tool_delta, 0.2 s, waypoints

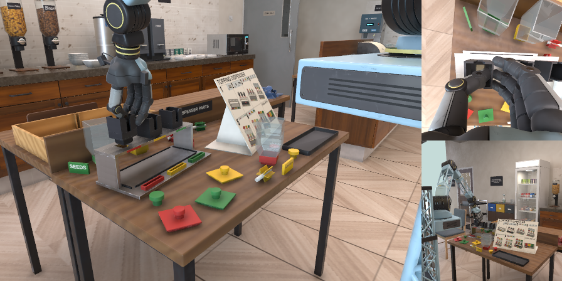R -238 214 844, -15 95 26, 53 -14 83, 0, tips 0 -12 175, 30 10 178, 0 9 177, -30 7 178. Base. Camera 409, 0 33 95, 100 1 0

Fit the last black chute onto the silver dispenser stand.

R498498511502501499500t500528484i500483492m500487494r500485493 B500500500
